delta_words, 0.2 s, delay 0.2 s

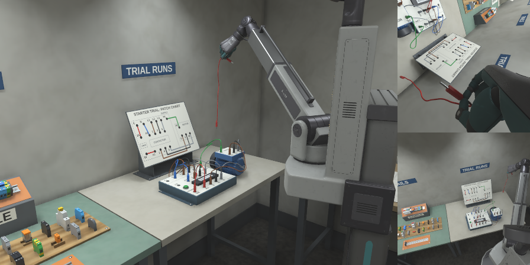R 150 61 1863, -23 71 67, -75 31 -58, 0, tips 18 42 103, 20 54 103, 7 32 70, -8 29 65, -17 31 57. Base. Camera 667, 0 26 97, 100 1 0

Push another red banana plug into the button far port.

R left 47 up 75 near 62 tipaway 6 ccw 6 tipleft 3t500505497i501496497m500500500r500500499l501500501 B500500500
